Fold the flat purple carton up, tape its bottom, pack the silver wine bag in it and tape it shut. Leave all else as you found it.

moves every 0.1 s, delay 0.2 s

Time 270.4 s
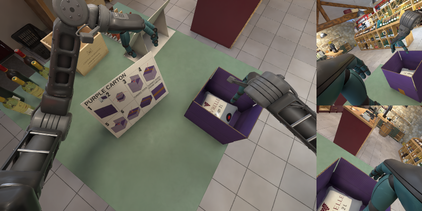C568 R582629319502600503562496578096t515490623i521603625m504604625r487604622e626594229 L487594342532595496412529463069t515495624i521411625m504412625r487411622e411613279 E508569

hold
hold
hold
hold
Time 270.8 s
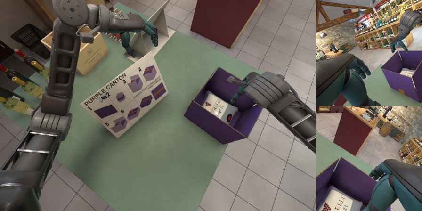C568 R582629319502600503562496578096t515490623i521603625m504604625r487604622e626594229 L487594342532595496412529463069t515495624i521411625m504412625r487411622e411613279 E508569

hold
hold
hold
hold
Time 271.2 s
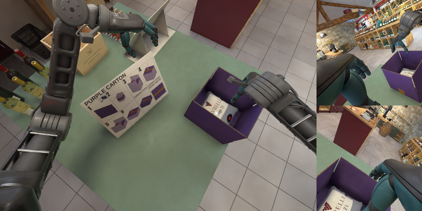C568 R582629319502600503562496578096t515490623i521603625m504604625r487604622e626594229 L487594342532595496412529463069t515495624i521411625m504412625r487411622e411613279 E508569

hold
hold
hold
hold
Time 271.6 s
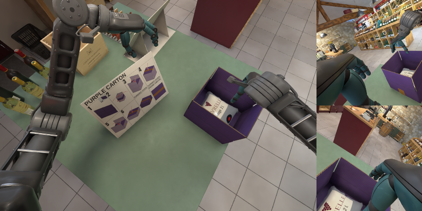C568 R582629319502600503562496578096t515490623i521603625m504604625r487604622e626594229 L487594342532595496412529463069t515495624i521411625m504412625r487411622e411613279 E508569

hold
hold
hold
hold
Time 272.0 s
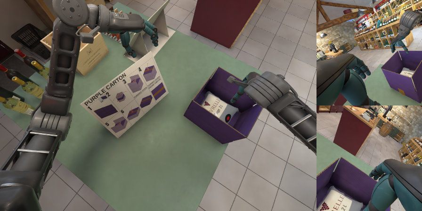C568 R582629319502600503562496578096t515490623i521603625m504604625r487604622e626594229 L487594342532595496412529463069t515495624i521411625m504412625r487411622e411613279 E508569

hold
hold
hold
hold
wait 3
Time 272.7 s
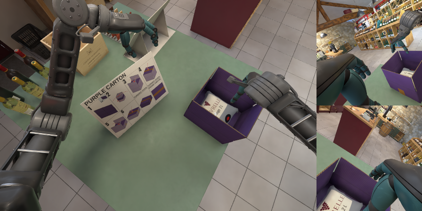C568 R582629319502600503562496578096t515490623i521603625m504604625r487604622e626594229 L487594342532595496412529463069t515495624i521411625m504412625r487411622e411613279 E508569

hold
hold
hold
hold
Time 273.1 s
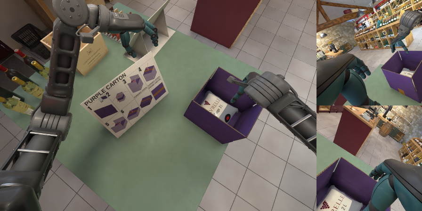C568 R582629319502600503562496578096t515490623i521603625m504604625r487604622e626594229 L487594342532595496412529463069t515495624i521411625m504412625r487411622e411613279 E508569

hold
hold
hold
hold
